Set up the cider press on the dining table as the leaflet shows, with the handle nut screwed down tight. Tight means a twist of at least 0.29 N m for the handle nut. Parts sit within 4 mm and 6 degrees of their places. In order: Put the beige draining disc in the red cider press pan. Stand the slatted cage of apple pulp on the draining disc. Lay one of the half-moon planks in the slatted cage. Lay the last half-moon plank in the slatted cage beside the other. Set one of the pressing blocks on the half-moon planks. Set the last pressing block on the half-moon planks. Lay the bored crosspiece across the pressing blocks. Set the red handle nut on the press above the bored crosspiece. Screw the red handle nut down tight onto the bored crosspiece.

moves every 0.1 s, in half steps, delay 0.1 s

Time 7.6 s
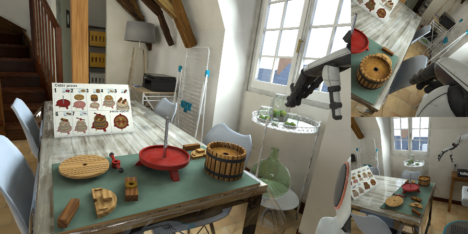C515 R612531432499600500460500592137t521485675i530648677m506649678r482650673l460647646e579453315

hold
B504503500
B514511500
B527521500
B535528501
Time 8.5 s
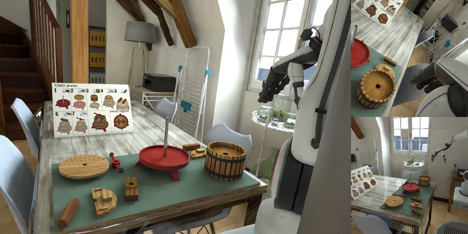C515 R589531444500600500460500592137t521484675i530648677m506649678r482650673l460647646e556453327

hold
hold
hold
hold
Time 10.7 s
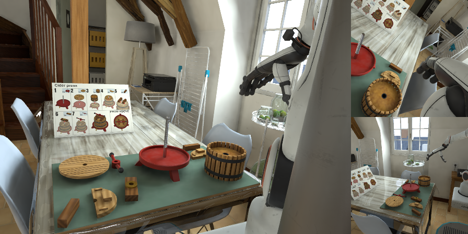C515 R572534445499600499454500589137t522460660i530674657m506675659r482673656l459668629e554454324

R396534505500488504500i500497504m500497504
R396534505500488504500t500506504i500497501m500499500
R394534504502486505500t500497499i500499501m500500501l500502498
R394534504502486505500t500499499i500498501m500499500l500500501
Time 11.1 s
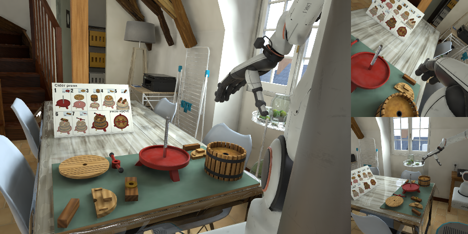C515 R553541445498600497447501585137t522464663i530670661m506672661r482673657l459668629e556454323

R394534504502488505500t500505502i500495503m500497501
R395534507499488506500t499500500i500501500m500500501l500499501
R396534505499488506500t500501501i500501500m500500501
R396534505502488505500t500505503i500497501m500498501
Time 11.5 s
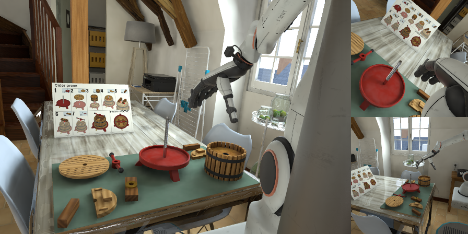C515 R529548446496600495439501579137t521463663i530670662m506671663r482673657l459668629e558453328

R396532505502488505500t500498498i500501499m500500499
R396534505501488507500t500496497
R396534505501488507500m500502499
R396534505502486505500
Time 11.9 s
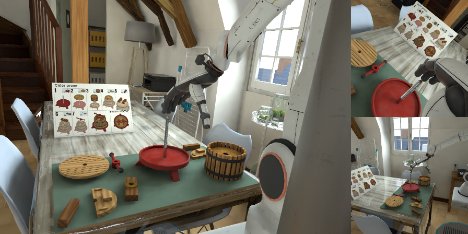C515 R507556447494600494432501573137t520462662i530671661m506671662r482673657l459668629e556453337

R395532507500488504500
R395532507499488506500
R396532505501488507500
R396534505501488507500
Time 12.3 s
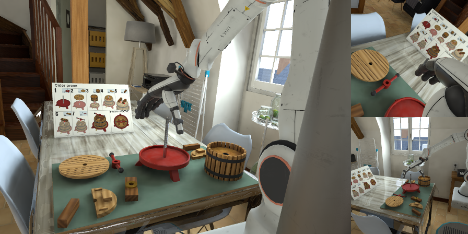C515 R484563447494599492425501566137t520462662i530671661m506671662r482673657l459668629e550455350

R395534507501488507500
R397532508499488506500
R395532507499488506500
R396534505501488507500
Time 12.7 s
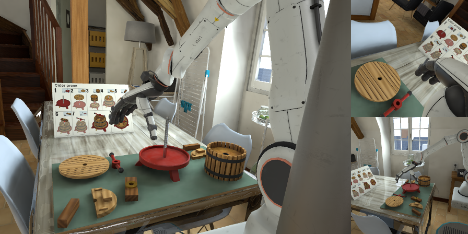C515 R461571448493599489419501558137t520462662i530671661m506671662r482673657l459668629e540460362

R396538505502488505500
R399540507500488504500
R406548507499490506500
R414556506499490506500
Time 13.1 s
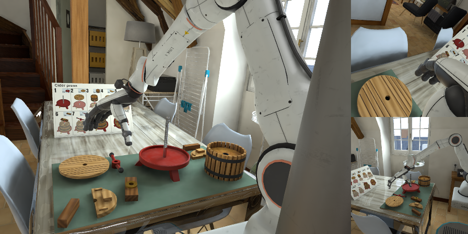C515 R438580449493599487414500550137t520462662i530671661m506671662r482673657l459668629e527469373

R431558504501490507500
R452556503502492505500
R476548502502494505500
R489538503
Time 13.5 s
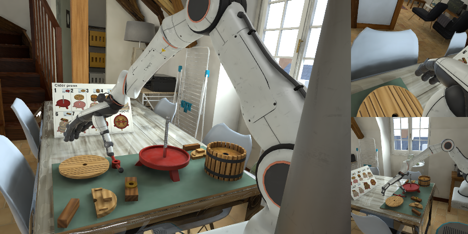C515 R425593449492599485410500544137t520462662i530671661m506671662r482673657l459668629e518478380

R498522503500500504500
hold
hold
hold
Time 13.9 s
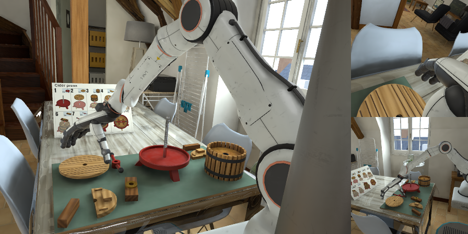C515 R423597449491598485410498543137t520462662i530671661m506671662r482673657l459668629e517480381

hold
hold
R504496500
R505496498
R505496498
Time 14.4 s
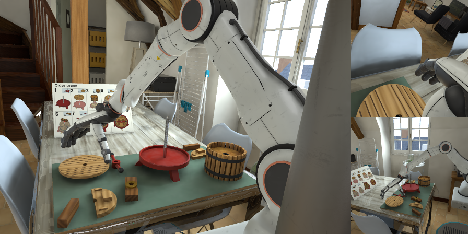C515 R424597449490598485410498543137t520462662i530671661m506671662r482673657l459668629e518480381

hold
hold
R503512495501498498500
R502528492
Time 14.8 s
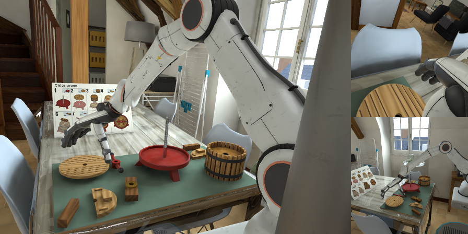C515 R424599449491599485409498542137t520462662i530671661m506671662r482673657l459668629e518480381

R502538492
R502536497
R503532499
R503524499
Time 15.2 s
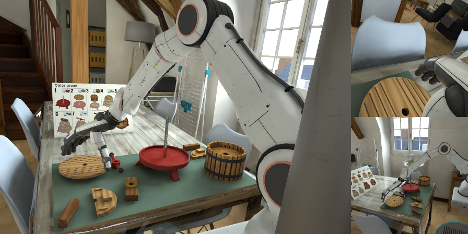C515 R424606448492599485409499542137t520462662i530671661m506671662r482673657l459668629e515483384

R503512499
hold
hold
hold
hold
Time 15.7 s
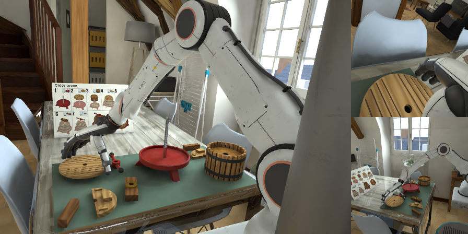C515 R424608448491599485409498542137t520462662i530671661m506671662r482673657l459668629e515484384

Rt502503501i500498502m500498502r500496503
Rt502508505i500492507m500492507r500491507l501495505
Rt501512507i500488509m500489509r500487510l501491508
Rt500510506i500491507r500493505l501493507
Rt500503501i500502498m500503497r500499500
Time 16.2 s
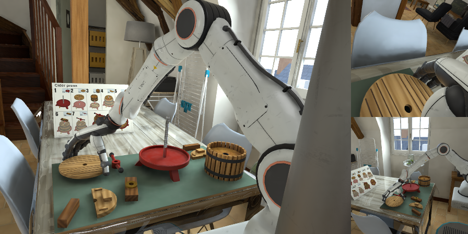C515 R424608448491599485409498542137t521470667i530662669m506662671r482661666l460661636e515484384

Rt501505501i500500498m500504496l500499501
Rt501510502i500496500m500500497
Ri500494502
Rt500510503i500491504m500496502r500497502l500497502
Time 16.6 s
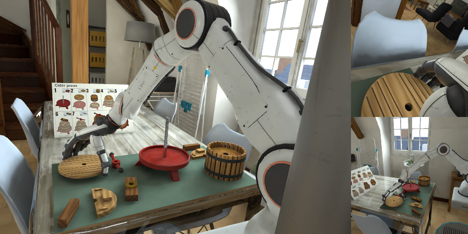C515 R424608448491599485409498542137t522475668i530663667m506664666r482663664l460660637e515484384

Ri500490504
Rm500496502r500498502l500498502
hold
Ri499490504r500499501
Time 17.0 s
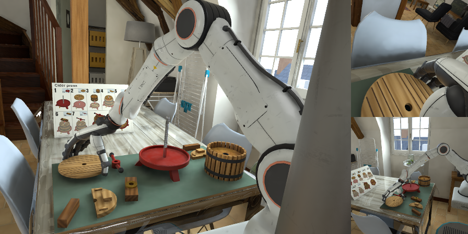C515 R424608448491599485409498542137t521475668i530662667m506662668r482660667l460657639e515484384

Rt500510503l500499501
hold
hold
Ri499489505m501497502
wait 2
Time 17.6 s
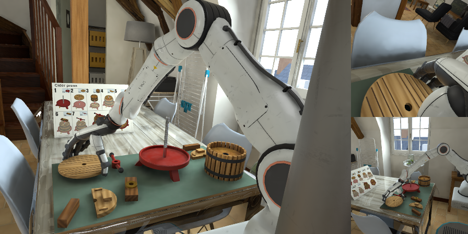C515 R424608448491599486409498542137t522475669i530662668m506663669r482659667l460656640e515484384

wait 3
R501500498
hold
hold
R501482498
R503462499t499509503i499488504
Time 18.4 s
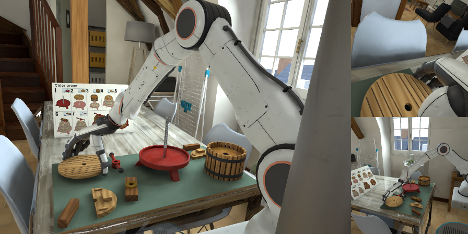C515 R424607448491599485409498542137t521475669i530662668m506663669r482659667l460656640e515483384

R504438500
R509422500
R517410503
R525404505
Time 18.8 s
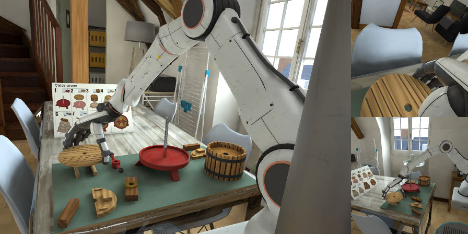C515 R426592448491599486410498542137t521474669i530661669m506662669r482659667l460656640e520477379

R536402509
R549406511
R560414516
R571420517t500510503i499488504m500499500
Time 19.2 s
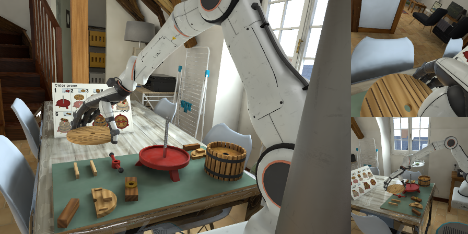C515 R437570452491599486410497543137t521474669i530661669m506662669r482659667l460656640e528469373

R579432519
R587440522498500499500
R595452524
R597460523
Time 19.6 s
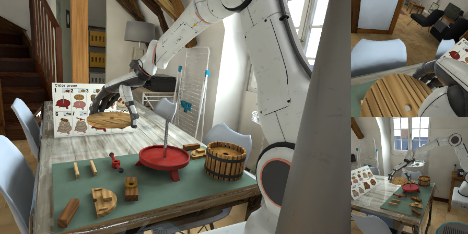C515 R452560456490599486410497543137t521474669i530661669m505662669r482659667l460656640e537464370

R599468524498500499500
R600472527
R600476527498500499500
R600476527
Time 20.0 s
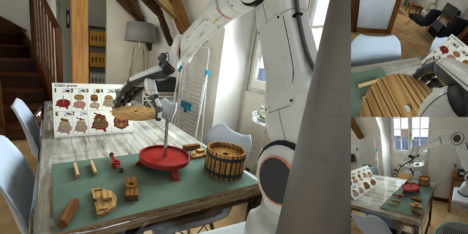C515 R473554462490599486410497543137t521474669i530661669m505662669r482659667l460656640e545462368

R599478524
R591486522
R579498519
R565508516
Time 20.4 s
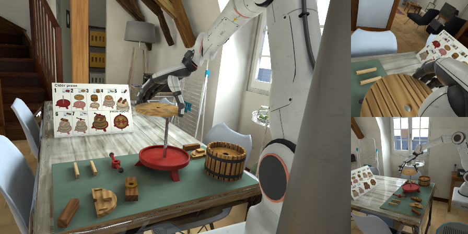C515 R492551468490598486410497543137t521474669i530661669m505662669r482659667l460656640e550462369

R542518510
R523522504
R507514499
R503502499t501510503i499487505m501499500
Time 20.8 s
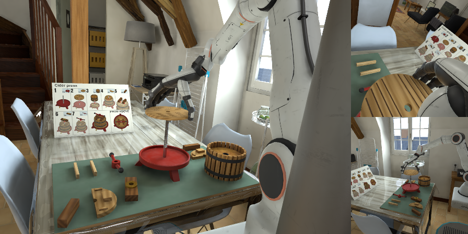C515 R498555470490598485410497543137t521474669i530661669m505662669r482659667l460656640e552463372

hold
hold
R503502499499502502500
R503508499496502502500
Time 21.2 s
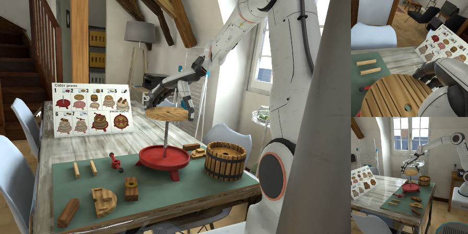C515 R498555470490598485410497543137t522474669i530661669m506662669r482659667l460656640e552463372

R503510499496502502500
R500510500
R501510498
R501510498502500501500
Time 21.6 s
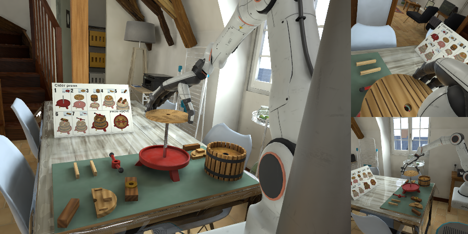C515 R498558470489598483410497544137t522474669i530661669m506662669r482659667l460656640e552464374

R501506498
hold
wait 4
R499496497
hold
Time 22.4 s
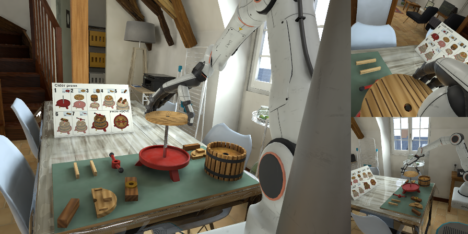C515 R498559470488598484410497544137t521474669i530661669m506662669r482659667l460656640e552464374

hold
hold
R503514499495500504500
R503534502489500507500
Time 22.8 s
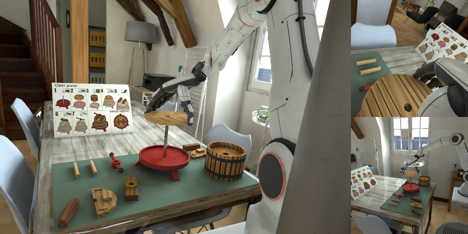C515 R498560470487598483410496544137t522474669i530661669m506662669r482659667l460656640e552464375

R505554503488500509500
R503564502488500509500
R501574498
R501580498
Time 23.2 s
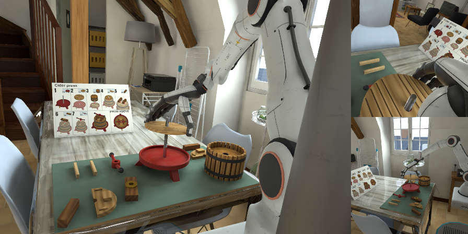C515 R498574470482595474411495545137t521474669i530661669m506662669r482659667l460656640e552470384

R502574497
R502564497
R501548498
R501536498
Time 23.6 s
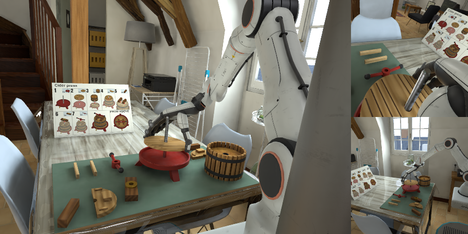C515 R498589470482595474411495545137t521474669i530661669m506662669r482659667l460656640e551475390

R501526498
R501520498
R501510498
hold
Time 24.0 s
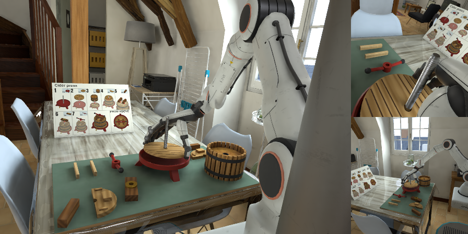C515 R498594470482595475411495545137t521474669i530661669m506662669r482659667l460656640e551476392

hold
hold
Rt500508502i499490503m501500499
R501498498t500502501i500497501m501500500
Rt500499500i500501500m500501500r500501500
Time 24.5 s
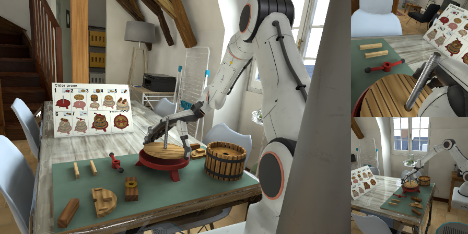C515 R498594470482595475411495545137t521474669i530662668m506663668r482659667l460656640e551476392

Rt500498499i500501499m500501499r500502499l500501499
Rt500498499i500501499m500502499r500502498l500502498
Rt501494497i500505496m500505496r500508493l500507495
Rt505493496i500505496r500509493l501507495
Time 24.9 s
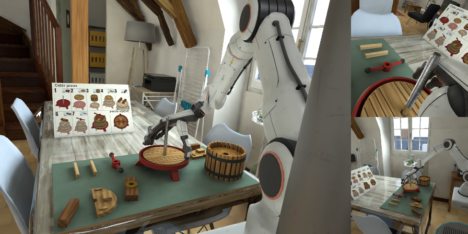C515 R498594470482595475411495545137t522470667i530665667m506666667r482663664l461655640e551476392

Rt502494496m500502498l499511491
Rt498497498m500501500
hold
R501496498
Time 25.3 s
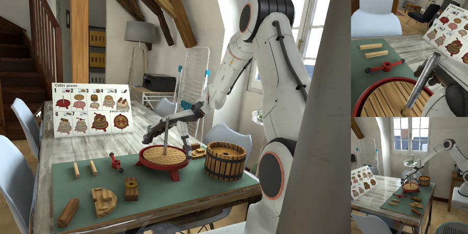C515 R498594470482595475411495545137t522464664i530668664m506669665r482670659l460666631e551476392

R503480499500502500500
R508462498503506499500
R528452495505512496500
R552456493506518494500
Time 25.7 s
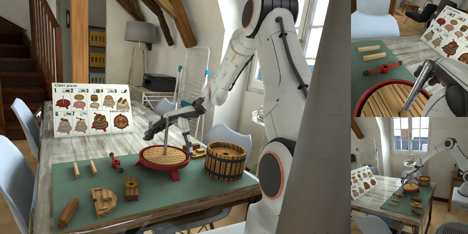C515 R501588470482596477413495549137t522464664i530668664m506669665r482670659l460666631e552472387

R577464493508522493500
R592474492510526490500
R600482490509528489500
R602486491510526487500
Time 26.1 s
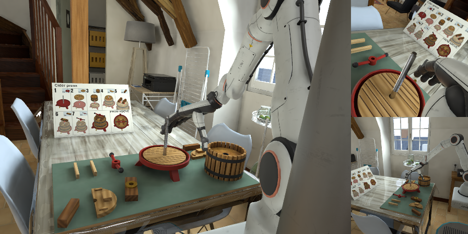C515 R520582470484598488424496565137t522464664i530668664m506669665r482670659l460666631e558464374

R603490492508526486500
R602490491506526485500
R599490492506526485500
R592492492506524485500
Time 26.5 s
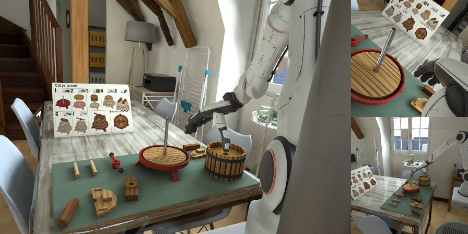C515 R545579469492600497440498580137t522464664i530668664m506669665r482670659l460666631e562459364

R579496494505522487500
R566498496502518488500
R549504498500514491500
R533508498501510494500
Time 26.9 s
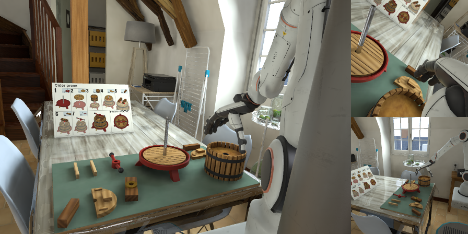C515 R557579469498600500451499587137t522464664i530668664m506669665r482670659l460666631e563458359

R517506498501504494500
hold
hold
hold
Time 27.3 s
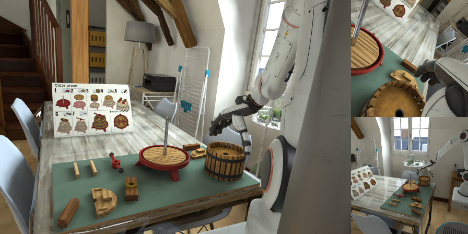C515 R560580469500600500452500588137t522464664i530668664m506669665r482670659l460666631e563457359

hold
hold
R498514499
R498530499
R500540500499500502500
